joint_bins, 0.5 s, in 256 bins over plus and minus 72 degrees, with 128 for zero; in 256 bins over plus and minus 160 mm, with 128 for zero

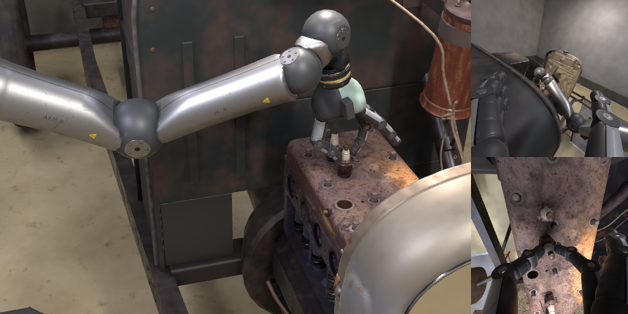R joints 57 -2 18 63 -41 -111 26, 742 -260 102, 21 1 -98, 98 4 21, 14, tips 0 -17 143, 23 87 141, 0 15 147, -23 87 140. L joints 74 49 -22 138 -61 -6 -141, 465 34 484, 54 -84 -11, -82 -55 16, 126, tips 0 76 145, 23 -74 147, 0 -74 147, -23 -74 147. Torso joints 649. Camera 291 -1276 782, 20 82 -53, 97 -25 -1

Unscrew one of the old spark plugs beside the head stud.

123 132 110 135 175 130 193 31 128 129 129 128 137 121 128 125 128 128 137 121 128 128 128 128 128 128 128 255 128 128 128 128 128 128 128 128 128 128 128 128 128
